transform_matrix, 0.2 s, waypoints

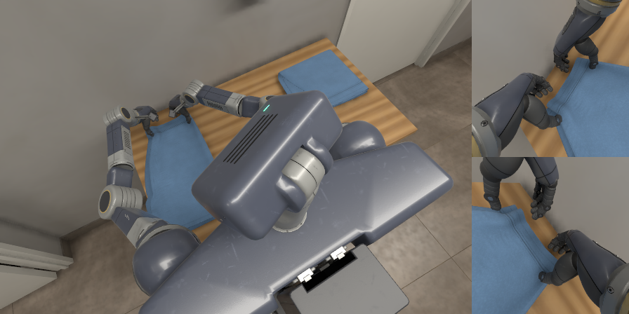R 697 11 817, -5 4 -100, 93 37 -3, 58, tips 15 10 124, 21 83 126, 4 84 125, -13 84 121, -27 86 109. L 695 133 852, -8 -4 -100, -84 55 5, 58, tips 15 -10 124, 21 -84 125, 4 -83 126, -13 -84 122, -28 -86 109. Base. Camera -51 105 1794, 42 -17 -89, -51 -86 -7
right matrix: -0.370 0.928 -0.051 0.697 0.928 0.372 0.037 0.011 0.054 -0.034 -0.998 0.817; gripper: 0.058; thumb: 0.015 0.010 0.124; index: 0.021 0.083 0.126; middle: 0.004 0.084 0.125; ring: -0.013 0.084 0.121; little: -0.027 0.086 0.109
left matrix: -0.543 -0.836 -0.078 0.695 -0.836 0.547 -0.036 0.133 0.073 0.046 -0.996 0.852; gripper: 0.058; thumb: 0.015 -0.010 0.124; index: 0.021 -0.084 0.125; middle: 0.004 -0.083 0.126; ring: -0.013 -0.084 0.122; little: -0.028 -0.086 0.109
base: 0.000 0.000 0.000

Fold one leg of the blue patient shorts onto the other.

right matrix: -0.369 0.928 -0.049 0.697 0.928 0.371 0.039 0.011 0.055 -0.031 -0.998 0.814; gripper: 0.057; thumb: 0.016 0.012 0.125; index: 0.021 0.084 0.125; ring: -0.013 0.085 0.121
left matrix: -0.544 -0.836 -0.073 0.697 -0.836 0.548 -0.036 0.130 0.070 0.042 -0.997 0.844; middle: 0.003 -0.083 0.126; ring: -0.013 -0.083 0.122
base: 0.000 0.000 -0.001
